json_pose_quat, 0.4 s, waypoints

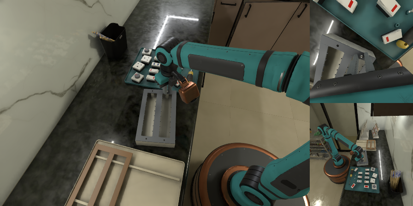R 501 -354 62, 0 0 -100, -80 -60 0, 18. Base. Camera 513 157 692, 6 -57 -82, -100 -6 -3
{"arm": {"position": [0.501, -0.354, 0.062], "rotation": [0.001, 0.895, -0.445, 0.001], "gripper": 0.018}, "base": [0.000, 0.000, 0.000]}

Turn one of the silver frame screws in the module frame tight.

{"arm": {"rotation": [0.001, 0.875, -0.485, -0.001], "gripper": 0.000}}
